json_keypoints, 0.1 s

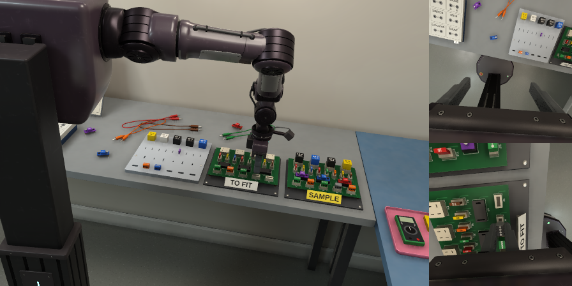R 311 -552 48, 0 0 -100, -99 12 0, 13. L 304 -52 415, 0 0 -100, 0 -100 0, 110. Base. Camera -820 -421 824, 85 1 -52, 5 -100 6
{"right": {"points": [310.9, -552.3, 167.7, 327.4, -554.5, 47.8, 295.0, -550.5, 47.7]}, "left": {"points": [304.1, -52.6, 534.6, 303.9, -117.3, 414.4, 303.9, 12.7, 414.7]}, "base": [0.0, 0.0, 0.000]}

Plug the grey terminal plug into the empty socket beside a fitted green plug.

{"right": {"points": [311.3, -551.2, 164.7, 321.6, -552.7, 44.7, 301.7, -550.2, 44.7]}, "left": {"points": [303.8, -52.7, 534.7, 303.6, -117.5, 414.6, 303.6, 12.5, 414.8]}, "base": [0.0, 0.2, 0.000]}
